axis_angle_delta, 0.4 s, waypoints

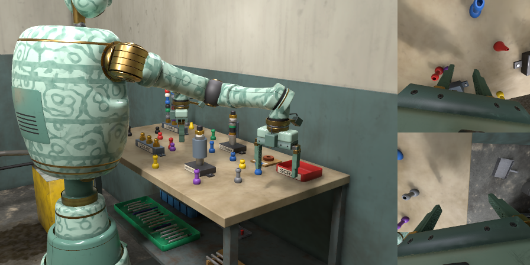R 262 -635 942, 0 0 -100, 0 -100 0, 110. L 416 -117 917, -1 -1 -100, -73 -69 2, 44. Base. Camera -742 -1181 1347, 74 62 -25, 64 -77 -1

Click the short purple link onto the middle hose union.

right position: 0.0 0.0 0.0
left position: 0.2 2.6 0.4; rotation: -0.01 -0.02 -1.00 25.9
base: 0.0 0.0 0.0
